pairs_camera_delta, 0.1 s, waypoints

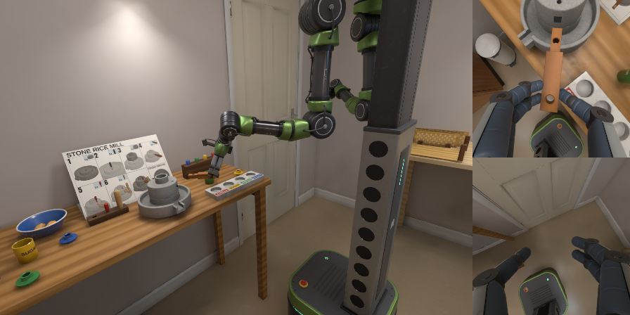R 502 -255 1516, -15 69 71, 92 -16 35, 64, tips 0 -41 145, 12 40 147, -12 40 146. L -97 64 971, -33 91 25, 2 -25 97, 19, tips 0 17 144, 12 -19 146, -12 -19 147. Base. Camera 511, -6 -95 -31

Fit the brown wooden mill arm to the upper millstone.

R: position x=+1 y=+0 z=-1 rotation rx=-0.2 ry=+0.0 rz=+0.0 grip=+1 thumb thumb_x=+0 thumb_y=+0 thumb_z=-1 index index_x=+0 index_y=+0 index_z=+0 middle middle_x=+0 middle_y=+1 middle_z=+0 | L: position x=-27 y=+38 z=+12 rotation rx=+0.2 ry=+0.2 rz=+0.2 grip=-14 thumb thumb_x=+0 thumb_y=-28 thumb_z=-14 index index_x=+0 index_y=+27 index_z=-13 middle middle_x=+0 middle_y=+28 middle_z=-13 | base forward=+0 left=+0 turn_left=+0.0
